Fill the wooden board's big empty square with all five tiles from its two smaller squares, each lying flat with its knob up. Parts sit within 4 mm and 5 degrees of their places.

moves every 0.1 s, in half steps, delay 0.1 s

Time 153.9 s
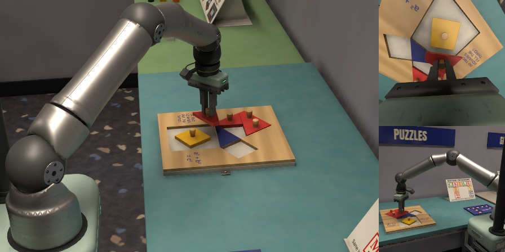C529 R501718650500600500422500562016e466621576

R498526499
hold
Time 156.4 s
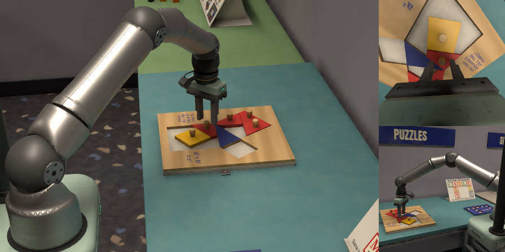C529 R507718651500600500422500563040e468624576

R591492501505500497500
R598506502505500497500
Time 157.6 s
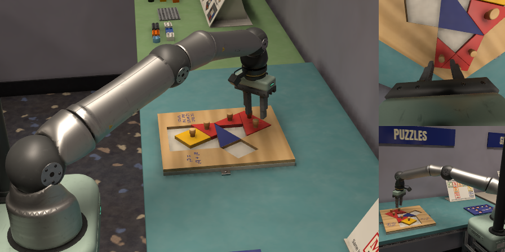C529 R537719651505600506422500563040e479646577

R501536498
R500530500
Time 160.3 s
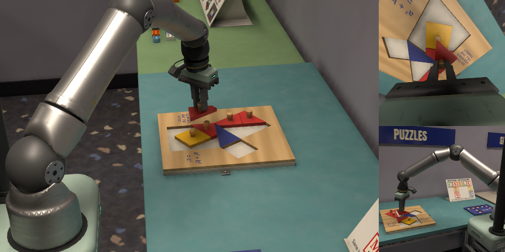C529 R492711651505600506422500563016e459610573

R426538500
R454546499
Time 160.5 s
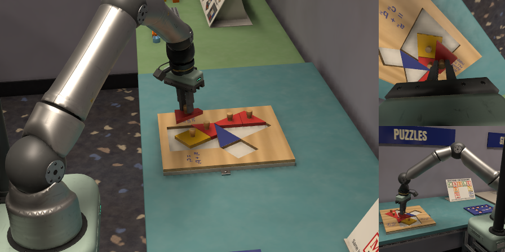C529 R483716651505600506422500563016e456609574

R483542499
R498526499
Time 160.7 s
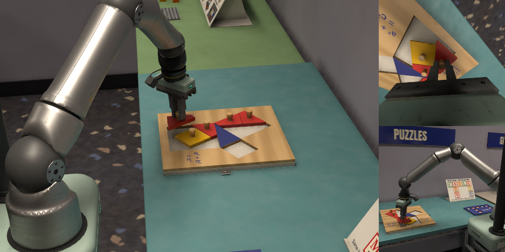C529 R481720650505600506422500563016e456611575

R500508500
R500500500
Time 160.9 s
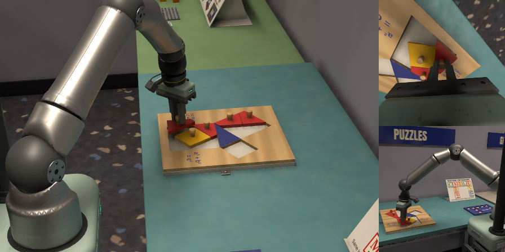C529 R481721650505600506422500563016e456612576

hold
hold
R500506500
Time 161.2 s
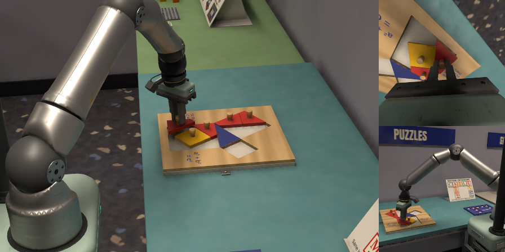C529 R481722650505600506422500563016e456612576

R500512500
R500514500
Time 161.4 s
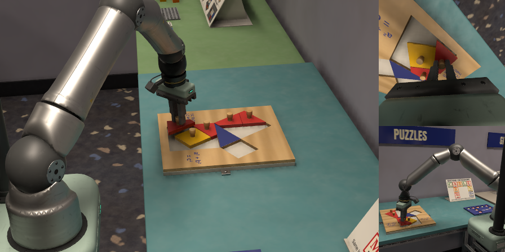C529 R481723650505600506422500563016e456612576

R500512500
R499512502
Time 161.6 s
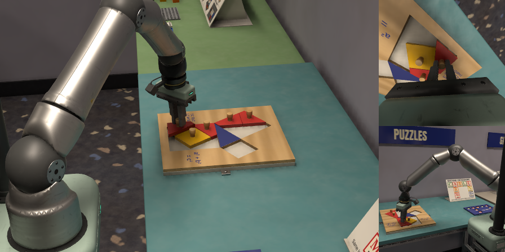C529 R481724650505600506422500563016e456613577

R499512502
R499510502
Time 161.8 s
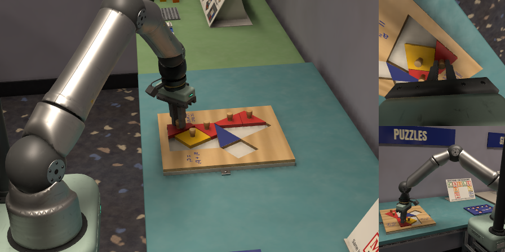C529 R481726651505600506422500563016e457614577

R500508500
R500504500
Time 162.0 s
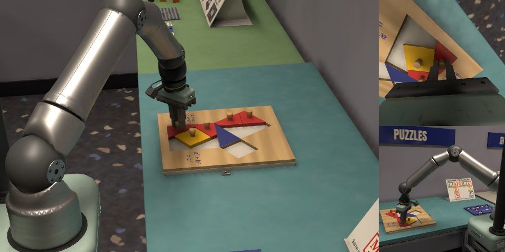C529 R481727651505600506422500563016e457614578

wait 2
R500502500500500500524
hold
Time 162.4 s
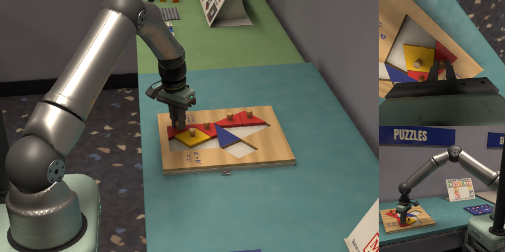C529 R481727651505600506422500563016e457614578

hold
hold
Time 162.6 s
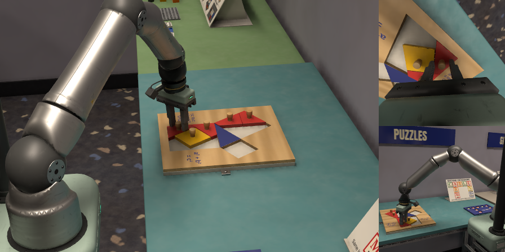C529 R481727651505600506422500563040e457614578

R500488500
R500470500
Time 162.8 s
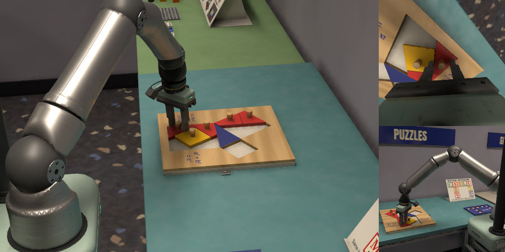C529 R481727651505600506422500563040e457614577

R515456504
R543452514503500500500
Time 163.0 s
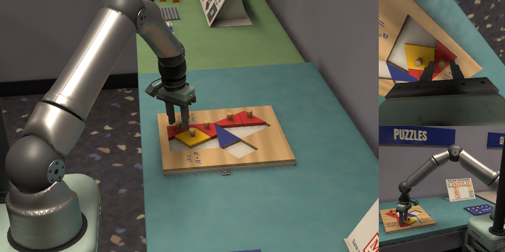C529 R481722651505600506422500563040e456612576

R568464521504500498500
R585484525505500497500
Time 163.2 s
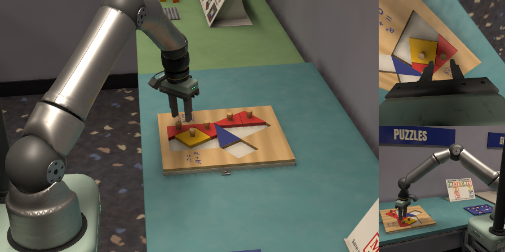C529 R487717653506600507422500563040e459613575

R593500528507500495500
R594506526508500493500
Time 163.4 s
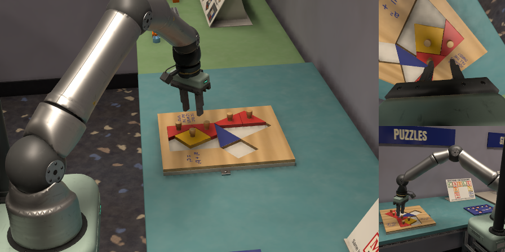C529 R497716656507599509422499563040e463618576

R594508526508500493500
R594508526506500492500
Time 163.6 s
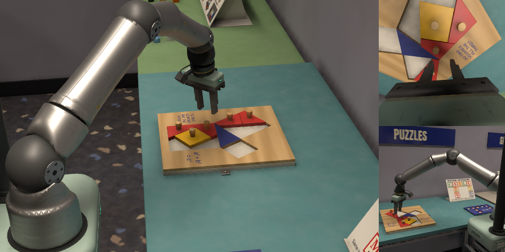C529 R508717659509599512422500563040e467624577

R591506527506500492500
R587504529508500493500
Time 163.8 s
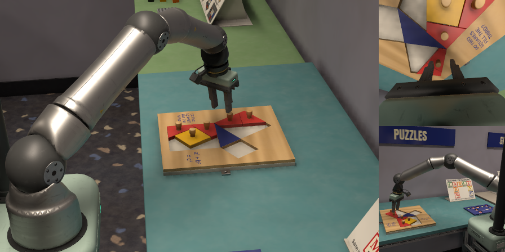C529 R518718661512598514422500563040e471632579

R578506524507500495500
R559506519505500497500
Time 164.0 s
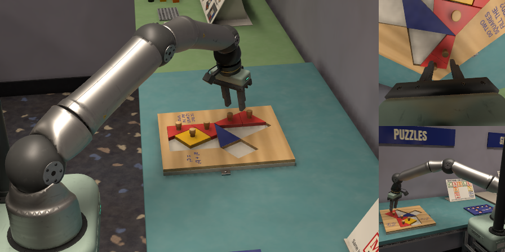C529 R528718664514598517422500563040e474641581

R535502510
R515500504
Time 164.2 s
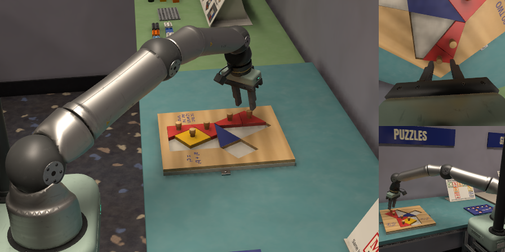C529 R533719666514597518422500563040e475648582

hold
hold
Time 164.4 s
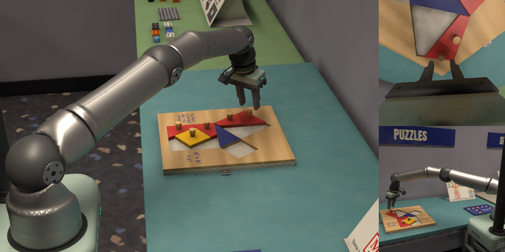C529 R534719666514597518422500563040e475648582

hold
R500516500
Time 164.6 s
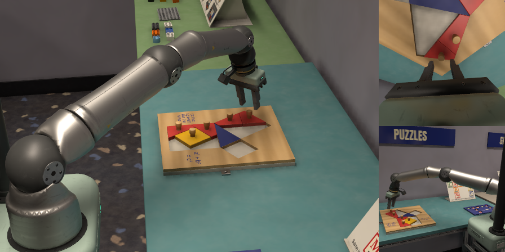C529 R534719666515597518422500563040e475648582

R501532498
R501538498
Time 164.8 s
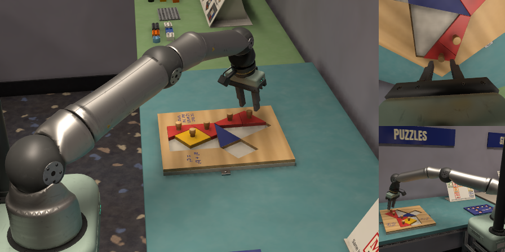C529 R534722666515597518422500563040e475650582

R500530500
R500518500
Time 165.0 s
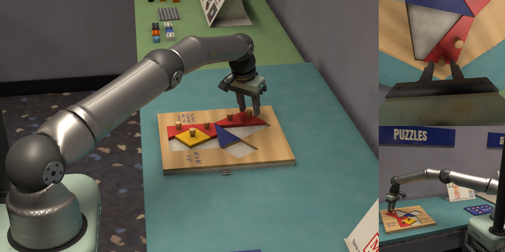C529 R534726666515597518422500563040e475651582

R500506500
hold
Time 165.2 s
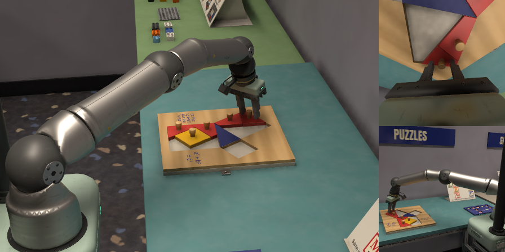C529 R534727666515597518422500563040e475652582

R500500500500500500460
hold
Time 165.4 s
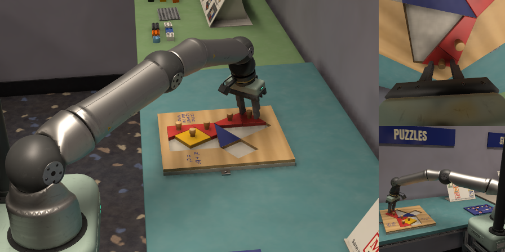C529 R534727666515597518422500563038e475652582

hold
hold
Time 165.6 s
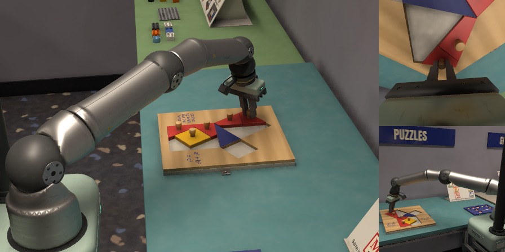C529 R534727666515597518422500563016e475652582

R500496500
R500476500
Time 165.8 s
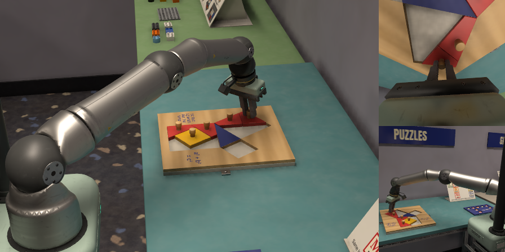C529 R534726666515597518422500563016e475652582

R497454498
R483438489
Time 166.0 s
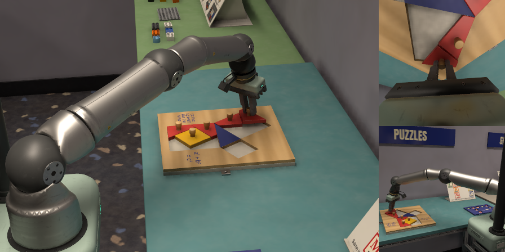C529 R533720666515597518422500563016e475648582

R466432478
R443450462
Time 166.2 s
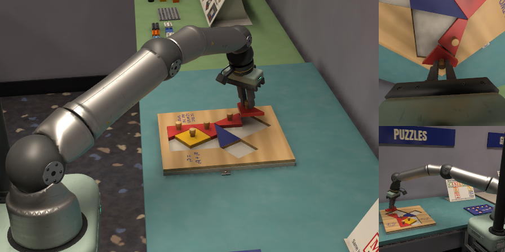C529 R530714664515597519422500563016e474637579

R425476450
R415494443
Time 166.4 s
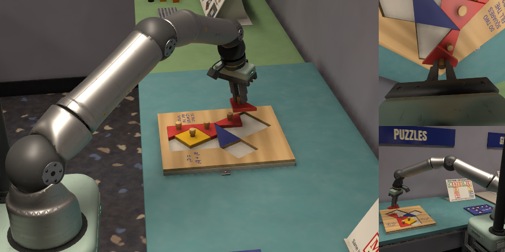C529 R522711658515597519422500563016e470623574

R411498439
R409500438
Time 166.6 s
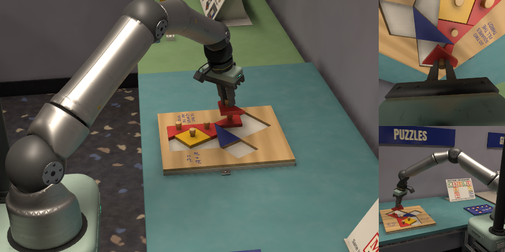C529 R512711652515597519422500563016e466612570

R411502439
R412502440
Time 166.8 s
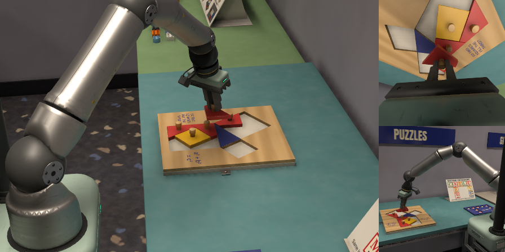C529 R503711645515597519422500563016e460604566

R412502440
R414516444
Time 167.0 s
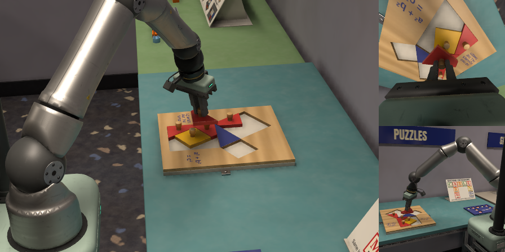C529 R493711638515597519422500563016e455598562

R423532449
R451546466
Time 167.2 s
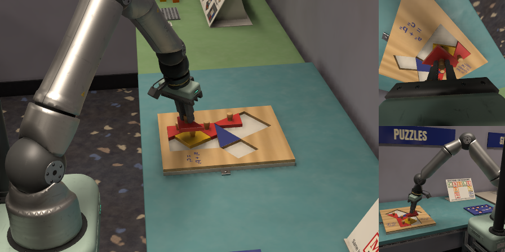C529 R484715632515597519422500563016e450595561

R478548485
R495534496
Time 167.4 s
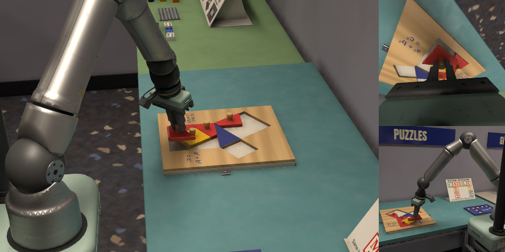C529 R481720630515597518422500563016e450596563

hold
R500500500
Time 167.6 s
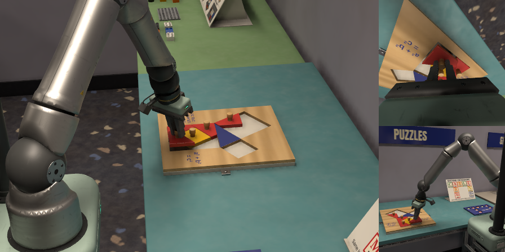C529 R481721630515597518422500563016e450597564

hold
R500502500
R500506500
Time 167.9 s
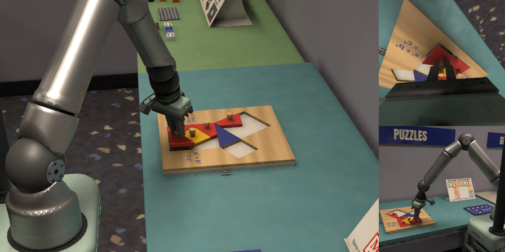C529 R481721631515597518422500563016e450597564

R500512500
R502514501
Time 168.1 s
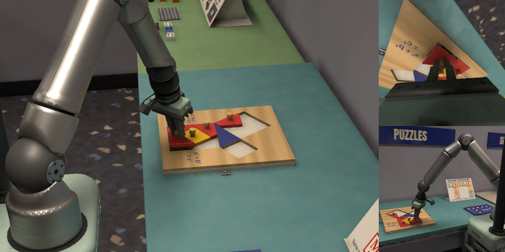C529 R481722630515597518422500563016e450597565

R502512501
R500512500
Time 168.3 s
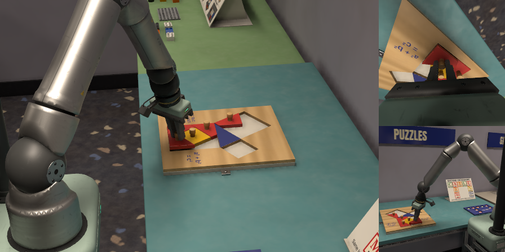C529 R481724631515597518422500563016e451598566

R498512499
R498510499
